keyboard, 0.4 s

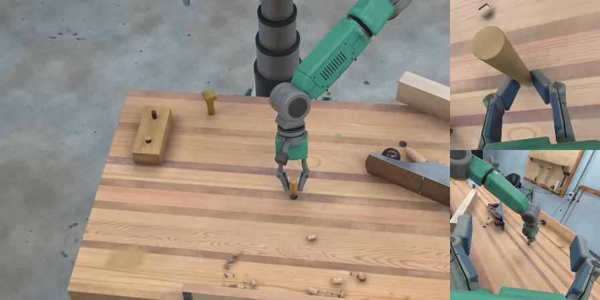R -109 1117 1409, 68 7 -73, -73 -3 -68, 116. L 66 1436 1063, 2 92 -39, -99 6 10, 19. Camera 1481, -5 77 63, 100 7 0

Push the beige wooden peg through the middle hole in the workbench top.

L> f7 s6 k1 x19
